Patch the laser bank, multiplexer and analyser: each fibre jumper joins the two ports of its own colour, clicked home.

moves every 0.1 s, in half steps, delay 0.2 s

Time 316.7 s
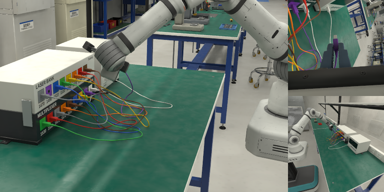C519 R478583571497534594532411533010e553515540

R436500390531458482500
R432506394531458484500
R427516402531460488500
R424526414528464492500
R427536442520472495500
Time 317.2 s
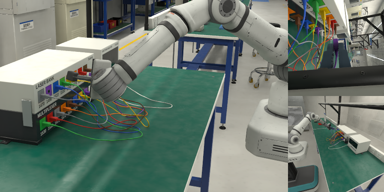C519 R461583541465511593506401514010e550531523

R438538469512480497500
R454530490506488498500
R472520501
R488512503
hold
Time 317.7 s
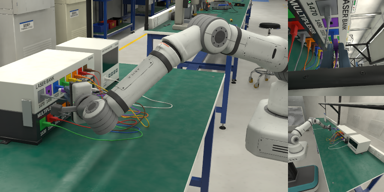C519 R445591529448500586500400500010e545547520

R500500502
hold
R500500502502500500500
hold
R498500502
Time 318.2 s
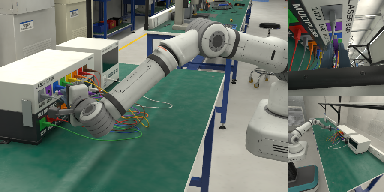C519 R444592529448499586501400500010e544547520

R492500504
R486500505500498500500
R486500507
R486500507500498502500
R486500507
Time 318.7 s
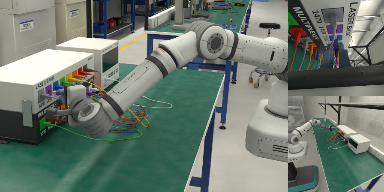C519 R442593530447499585501400499010e543549521

R486500505
R488500503
R490500501
R490498503
R486498505
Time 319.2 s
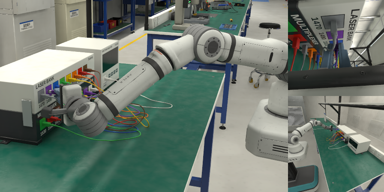C519 R438593531447499585501400499010e542552521

R482498507502498500500
R479498509
R477498511
R479498511
hold
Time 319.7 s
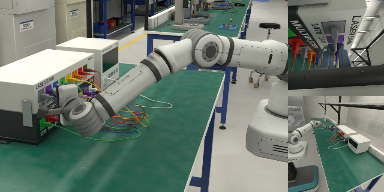C519 R436593532448498585501400499010e541555522

R486498507
R496498504
R502498500
R506498498
hold
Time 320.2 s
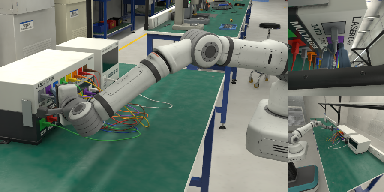C519 R436593532446498584501400499010e541554522

R506498496
hold
hold
R506498496500502500519
hold
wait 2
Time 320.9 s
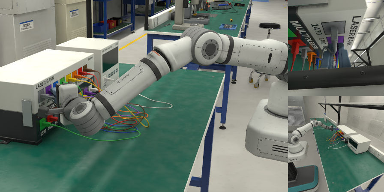C519 R436593532446499584501400499014e541553522

hold
hold
hold
hold
R511496491494502500522
R521492479486504501500
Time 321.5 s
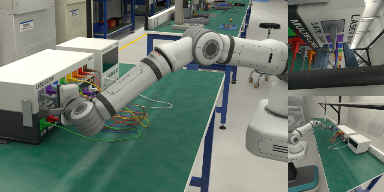C519 R437592532447498585501400499028e542553522

R540482470468506500500
R556476467452508499500
R570470470438512501500
R574472472430514502500
R573470480426514504500
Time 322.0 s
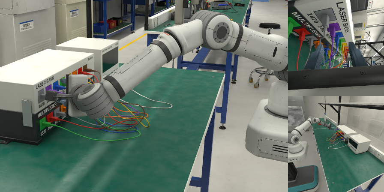C519 R449588525452527583502405532050e549535520

R573470484424514506500
R571472488423514508500
R569472490425516510500
R567472492427516510500
R562474493431514512500
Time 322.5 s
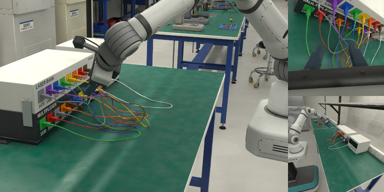C519 R468581520457573552515448584050e568504533

R552478497441512511500
R542482496453508510500
R528488497468506506500
R518492499480504505500
R508496500
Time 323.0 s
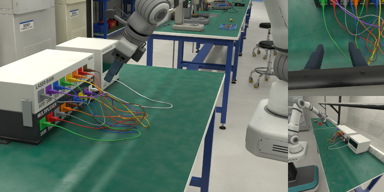C519 R481575519452586516526496596050e585488547

hold
hold
hold
hold
hold
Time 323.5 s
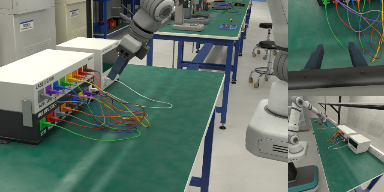C519 R482575519452587513527500596050e587487548

hold
hold
hold
hold
hold
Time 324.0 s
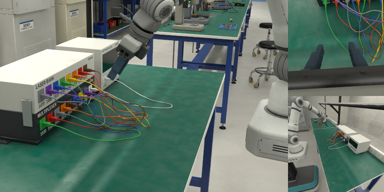C519 R482575519452587514527500596050e587487548

done
